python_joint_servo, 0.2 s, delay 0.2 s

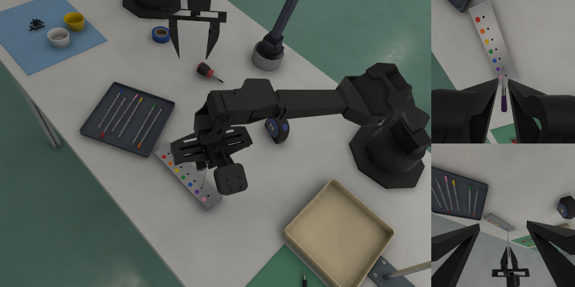R joints 63 2 106 -17 40 28, 307 -72 170, 41 40 -82, -70 71 -1, 66. L joints 36 45 38 0 97 95, 506 145 127, -1 0 -100, -86 52 1, 13. Camera 785 295 713, -48 -25 -84, -63 77 14
right.servo_j([1.097, 0.031, 1.844, -0.292, 0.698, 0.481])
right.gripper.move(0.066)
left.servo_j([0.628, 0.790, 0.668, 0.004, 1.691, 1.654])
left.gripper.move(0.013)

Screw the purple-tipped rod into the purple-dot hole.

left.servo_j([0.625, 0.778, 0.684, 0.010, 1.684, 2.478])
